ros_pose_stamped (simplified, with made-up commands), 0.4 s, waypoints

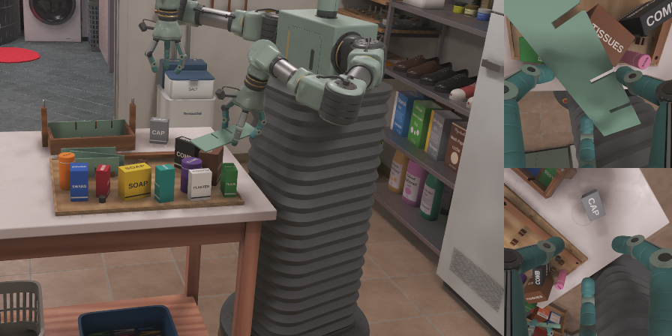R 409 -290 1138, 0 0 -100, -100 -1 0, 61, tips 0 -38 146, 34 19 147, -34 19 147. L 389 99 1045, 10 -27 -96, 33 -90 29, 77, tips 0 43 147, 41 -25 147, -41 -25 147. Base. Camera 1405 1550 1648, -55 -75 -37, -82 57 8
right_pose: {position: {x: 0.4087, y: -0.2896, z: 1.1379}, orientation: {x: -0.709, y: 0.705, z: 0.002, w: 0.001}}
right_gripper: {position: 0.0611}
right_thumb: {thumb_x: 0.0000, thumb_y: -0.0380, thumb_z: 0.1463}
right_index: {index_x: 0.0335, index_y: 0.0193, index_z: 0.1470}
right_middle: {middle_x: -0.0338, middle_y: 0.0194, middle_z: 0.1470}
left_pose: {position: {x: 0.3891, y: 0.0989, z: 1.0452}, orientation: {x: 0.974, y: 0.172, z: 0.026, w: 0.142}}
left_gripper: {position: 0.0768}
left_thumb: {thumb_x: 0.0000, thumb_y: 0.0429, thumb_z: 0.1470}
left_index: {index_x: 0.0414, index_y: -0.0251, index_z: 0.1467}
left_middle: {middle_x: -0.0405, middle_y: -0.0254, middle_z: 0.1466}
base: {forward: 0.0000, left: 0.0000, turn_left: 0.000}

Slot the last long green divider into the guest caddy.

right_pose: {position: {x: 0.4088, y: -0.2897, z: 1.1378}, orientation: {x: -0.709, y: 0.705, z: 0.002, w: 0.001}}
right_thumb: {thumb_x: 0.0000, thumb_y: -0.0379, thumb_z: 0.1462}
right_index: {index_x: 0.0340, index_y: 0.0196, index_z: 0.1470}
right_middle: {middle_x: -0.0343, middle_y: 0.0196, middle_z: 0.1471}
left_pose: {position: {x: 0.4062, y: 0.0549, z: 1.0815}, orientation: {x: 0.904, y: 0.160, z: 0.067, w: 0.390}}
left_gripper: {position: 0.0618}
left_thumb: {thumb_x: 0.0000, thumb_y: 0.0280, thumb_z: 0.1441}
left_index: {index_x: 0.0356, index_y: -0.0146, index_z: 0.1457}
left_middle: {middle_x: -0.0349, middle_y: -0.0149, middle_z: 0.1455}
